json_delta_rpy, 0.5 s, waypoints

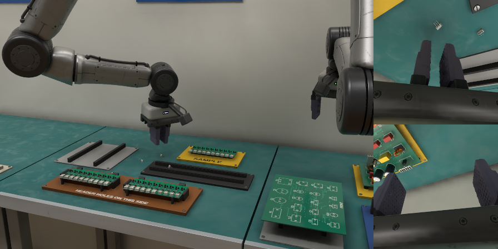R 215 -238 953, 13 -4 -99, 26 97 0, 94. L 194 220 852, 9 11 -99, -78 63 0, 16. Base. Camera -724 -172 1186, 91 31 -28, 32 -95 0

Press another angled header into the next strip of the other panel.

{"right": {"position": {"x": 0.0, "y": -0.3, "z": 0.3}, "rotation": {"roll": 0.1, "pitch": 0.0, "yaw": 0.1}}, "left": {"position": {"x": -11.1, "y": -0.9, "z": -3.8}, "rotation": {"roll": 11.5, "pitch": -9.3, "yaw": 49.5}}}
